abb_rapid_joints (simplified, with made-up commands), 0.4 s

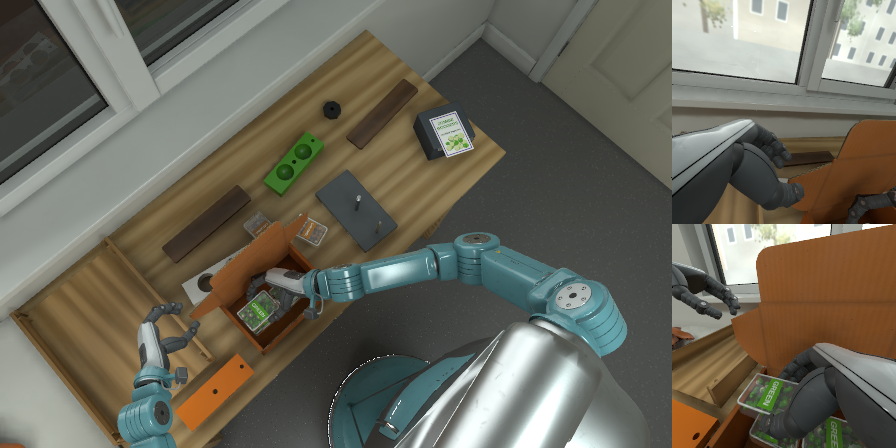R joints 38 14 -63 91 14 -43 84, 482 94 108, 0 69 -72, 100 0 0, 50, tips 15 13 124, 21 78 125, 4 79 125. L joints 35 52 -34 95 81 -38 37, 553 227 209, 7 -76 -64, -100 -9 0, 34, tips 15 -22 124, 21 -71 125, 4 -71 125. Torso joints 360. Base. Camera 257 155 1319, 20 -25 -95, -69 -72 4
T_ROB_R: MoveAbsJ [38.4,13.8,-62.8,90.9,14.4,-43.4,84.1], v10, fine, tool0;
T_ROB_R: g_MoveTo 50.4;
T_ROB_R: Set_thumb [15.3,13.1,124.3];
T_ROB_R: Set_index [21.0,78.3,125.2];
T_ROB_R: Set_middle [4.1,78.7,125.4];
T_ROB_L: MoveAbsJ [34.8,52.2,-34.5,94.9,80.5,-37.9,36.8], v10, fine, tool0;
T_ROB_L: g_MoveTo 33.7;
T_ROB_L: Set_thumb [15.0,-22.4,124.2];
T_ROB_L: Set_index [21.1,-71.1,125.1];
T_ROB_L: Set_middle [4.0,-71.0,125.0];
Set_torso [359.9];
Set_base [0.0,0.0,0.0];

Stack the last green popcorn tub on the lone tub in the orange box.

T_ROB_R: MoveAbsJ [36.4,12.5,-63.1,85.4,12.7,-38.1,83.4], v80, fine, tool0;
T_ROB_R: g_MoveTo 35.4;
T_ROB_R: Set_thumb [16.3,25.4,123.3];
T_ROB_R: Set_index [20.9,70.2,124.2];
T_ROB_R: Set_middle [4.2,73.9,124.7];
T_ROB_L: g_MoveTo 33.8;
T_ROB_L: Set_thumb [15.2,-22.2,124.3];
T_ROB_L: Set_index [21.1,-70.8,125.1];
Set_base [0.0,-0.1,0.0];
